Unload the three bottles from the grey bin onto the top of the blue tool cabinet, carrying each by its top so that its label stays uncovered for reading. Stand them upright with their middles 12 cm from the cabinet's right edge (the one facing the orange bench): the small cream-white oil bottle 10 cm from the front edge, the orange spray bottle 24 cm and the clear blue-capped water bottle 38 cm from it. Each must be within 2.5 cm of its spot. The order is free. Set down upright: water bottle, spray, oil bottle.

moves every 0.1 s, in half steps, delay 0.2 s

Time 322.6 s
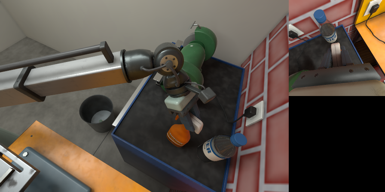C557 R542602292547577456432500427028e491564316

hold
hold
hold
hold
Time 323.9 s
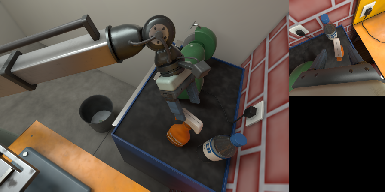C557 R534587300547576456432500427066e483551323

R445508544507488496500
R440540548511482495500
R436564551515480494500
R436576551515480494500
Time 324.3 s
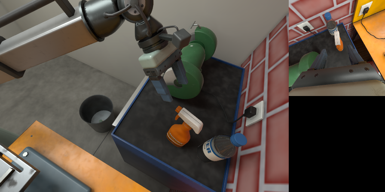C557 R523580309551577461435503424066e471545329

R440582548513482495500
R439582546513484495500
R441582543512488497500
R441584545512488497500
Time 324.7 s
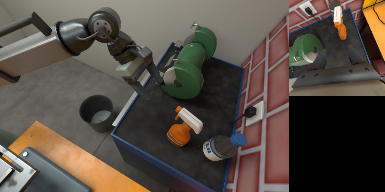C557 R510595320559578476448514416066e453559331

R443586545512490499500
R445584542510492500500
R444586541508494500500
R442588541508494500500
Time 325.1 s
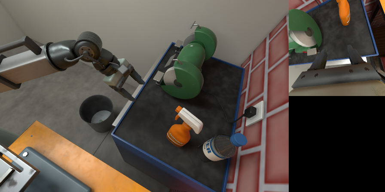C557 R497614330562578489455523413066e438576333

R446588540508494500500
R446590542508496500500
R446590540508498500500
R446588540506500501500
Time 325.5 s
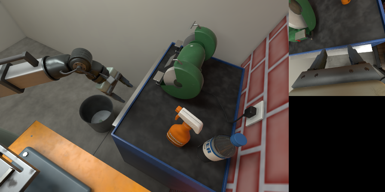C557 R485632339563578496459528413066e425592337

R446590540505500503500
R446592540505500503500
R449588537504502501500
R449590537504504501500
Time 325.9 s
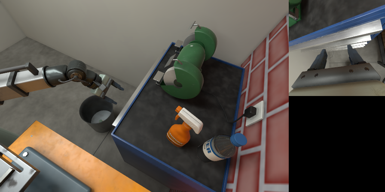C557 R473652348562578500460532414066e413609342

R449592537503504503500
R449592537503506503500
R451590537500508502500
R449592537500508502500
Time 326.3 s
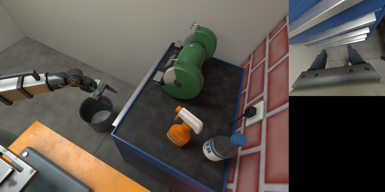C557 R463672356562579501457534416066e403626348

R449592535499508502500
R451592535499510502500
R451594537497512505500
R451592535497514505500
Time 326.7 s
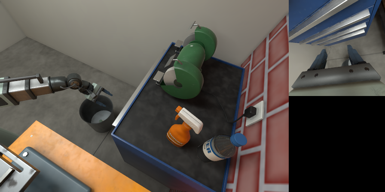C557 R452692364561579497452534419066e394642356

R453592534495516505500
R451594535493518506500
R451594535493518506500
R452592532493520506500
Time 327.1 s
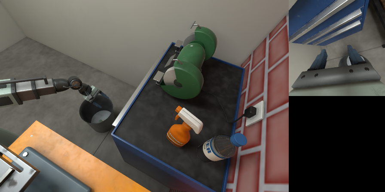C557 R442712371558581489443530424066e387658366

R452596532491522506500
R452596532490524509500
R452596530490526509500
R454594530490528509500
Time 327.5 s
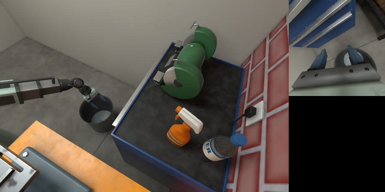C557 R431732379553582476431524431066e382676380

R454596530488528509500
R455596527488528511500
R457598525490528511500
R462598520490528511500
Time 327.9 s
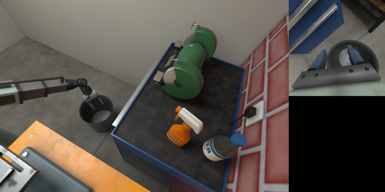C557 R421753385541581459417514445066e381694395

R466604514490524511500
R473604507492520508500
R479604499495516505500
R488594493497512505500
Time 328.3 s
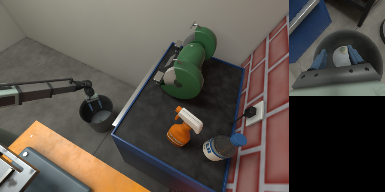C557 R413775390526580446408504462066e383715406

R496572491
R502546491500502502500
R501522494
hold
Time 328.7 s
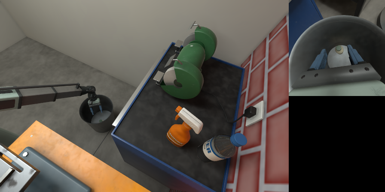C557 R410795389518579442404500470066e385734409

hold
hold
R503512497500500500488
R504530493
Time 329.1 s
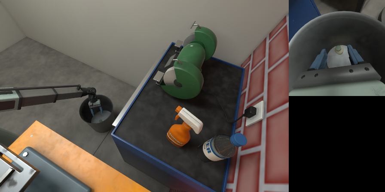C557 R410798388518579442404500471066e385737408

R505552486
R506568482
R507580480
R507582480
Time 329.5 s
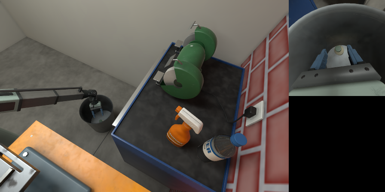C557 R411806386518579442404500471059e386742407

R504568483
R503550487
R501538489
R502526491
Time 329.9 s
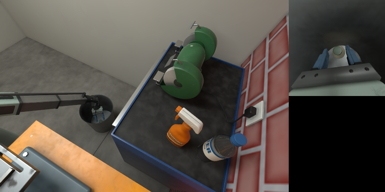C557 R412822382518579442404500471054e388758403

R503514495
hold
hold
R498500500500500500460
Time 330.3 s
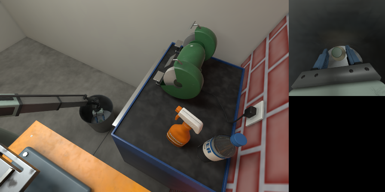C557 R412827380518579442404500471054e388763402

R498500500500500500460
R500500500500500500460
R500500500500500500460
R500500500500500500460
hold
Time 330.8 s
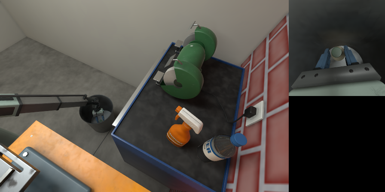C557 R412827380518579442404500471040e388763402

hold
hold
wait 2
R500484500
R500466500
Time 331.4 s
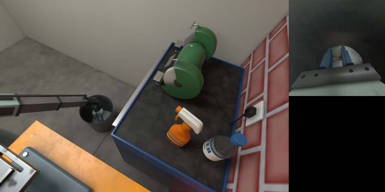C557 R412827380518579442404500471029e388763402

R500442500
R500424500
R500404500
R500392500
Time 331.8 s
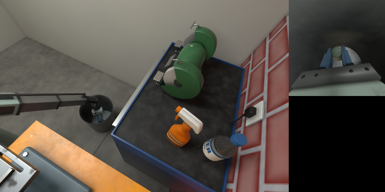C557 R412818380518580442404500471029e388757402

R500388500
R502390500
R503388497
R503390497
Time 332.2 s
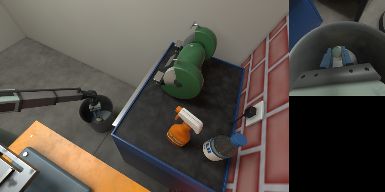C557 R412795380518580442404500471029e387736401

R505390497498498499500
R507388494498496499500
R508390492500496500500
R510388489500496500500
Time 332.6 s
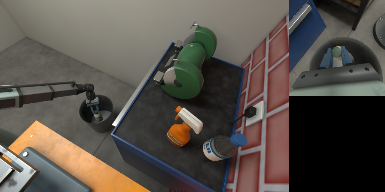C557 R413771379518579442405500470029e387714400

R514388488500494500500
R517390486500494498500
R520390483500494498500
R522394480498492500500
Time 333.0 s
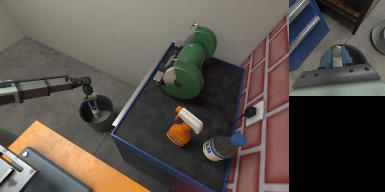C557 R416747377520580443406500466029e386693397

R524392480498490500500
R525396477500490498500
R529398476500490498500
R531396474500488500500
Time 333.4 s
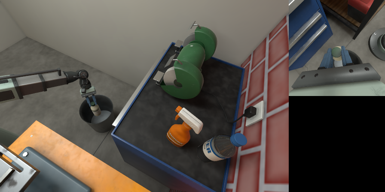C557 R420723373524579444408500461029e388672392

R531396474500488500500
R532396471498488499500
R533398473498488499500
R534398471500488498500
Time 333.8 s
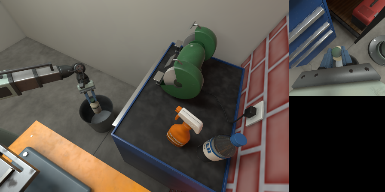C557 R427701367528580447412500453029e390652385

R536400471500488498500
R537398468500486498500
R537400468500486500500
R537398468498488500500
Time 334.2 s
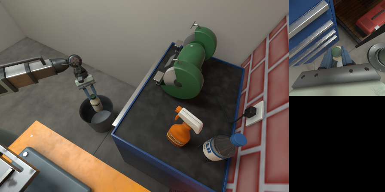C557 R434679361533580449416500445029e393634378

R540402470498488499500
R539402468500486498500
R541402465500486498500
R543404465500486498500
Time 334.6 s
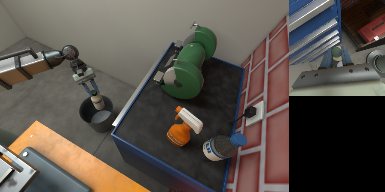C557 R443657354538580453422500437029e398615371

R547406464498486499500
R548404461498486500500
R551410463500486500500
R554410460500486498500
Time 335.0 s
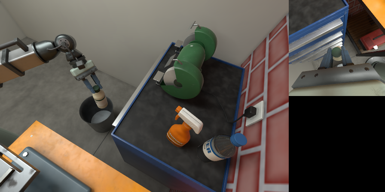C557 R452636346543579457430500429029e404598363

R556414459500486498500
R557418457500486498500
R565422453500484498500
R567428453500484500500
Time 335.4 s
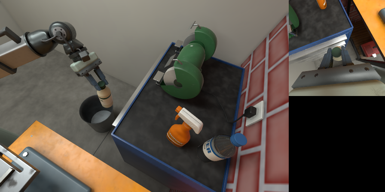C557 R464617337547580462438500422029e412581353

R574432449500484500500
R577440446498484499500
R583454445498484499500
R587468444500484500500
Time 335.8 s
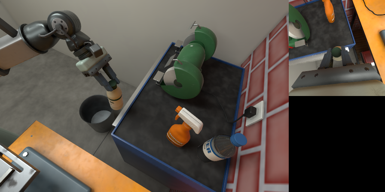C557 R479602327551580468447500415029e425566342

R588490447500486500500
R582512455500488498500
R567542469500490498500
R553564481
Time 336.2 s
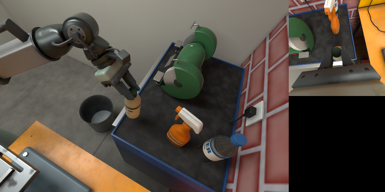C557 R497597315555580474457500410029e441560329

R535564493500498500500
R522552497
R510534500
R506522501
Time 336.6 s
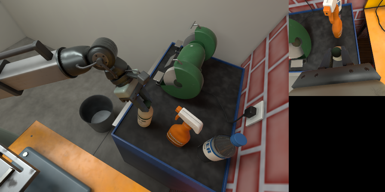C557 R508610311556579476461500408029e451570323

R502508501
hold
hold
hold
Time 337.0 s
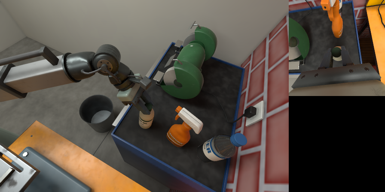C557 R509614311556579476461500408029e453575323

R500500500
hold
hold
hold
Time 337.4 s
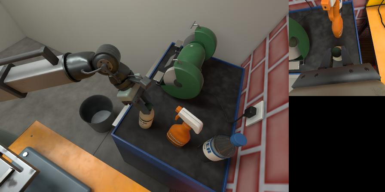C557 R509614311556579476461500408029e453575323

hold
hold
hold
hold
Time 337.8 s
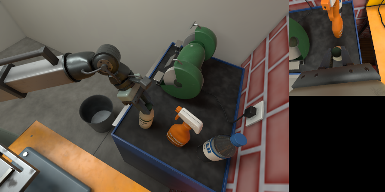C557 R509614311556579476461500408029e453575323

R500500500500500500537
hold
R500502500
hold
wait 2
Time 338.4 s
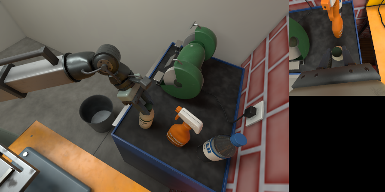C557 R509614311556579476461500408039e453575323

hold
hold
hold
hold
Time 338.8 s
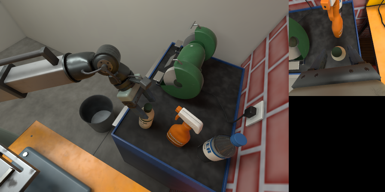C557 R509614311556579476461500408066e453575323

R493488504
R483476508
R470458513
R461442516
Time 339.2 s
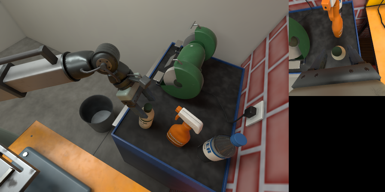C557 R508612312556579476461500408066e452574323

R451430520
R449424521
R459422518
R472430511
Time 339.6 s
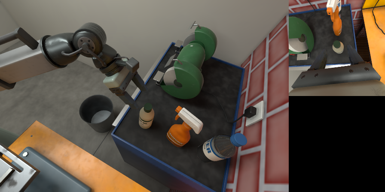C557 R499599316556579476461500408066e445564326

R485444506
R495460503
R500482502
R500494500
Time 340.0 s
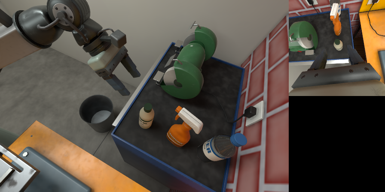C557 R494585318556579476461500408066e439551329

hold
hold
hold
hold
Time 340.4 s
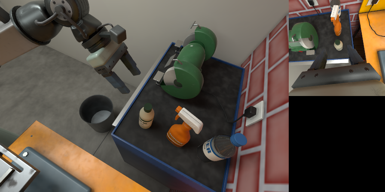C557 R494584318556579476461500408066e439548329

hold
hold
hold
hold
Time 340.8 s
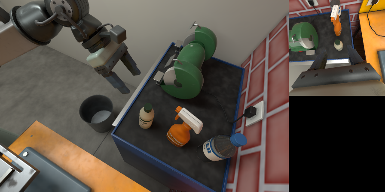C557 R494584318556579476461500408066e439549329

done
